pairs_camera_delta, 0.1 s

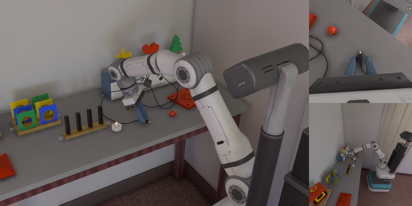R -44 57 1636, 38 83 41, -26 52 -81, 27. Camera 1696, 2 -84 -54

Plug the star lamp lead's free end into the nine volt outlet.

position x=+4 y=+8 z=+4 rotation rx=-0.1 ry=-0.1 rz=+0.2
